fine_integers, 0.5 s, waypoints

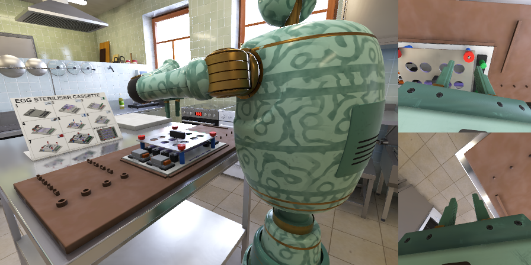R 519 -336 164, 0 0 -100, 0 100 0, 34. L 550 164 162, 1 0 -100, 17 -99 0, 44. Base. Camera -316 561 323, 82 -51 -26, -54 -84 -3
51918,-33642,16397,48,31413,-13,3370,55000,16428,16223,31295,2693,133,4384,0,0,0

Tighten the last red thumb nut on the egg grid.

51926,-33611,16402,50,31410,-21,3370,52236,19938,19029,31298,2695,62,4384,-2,1,3
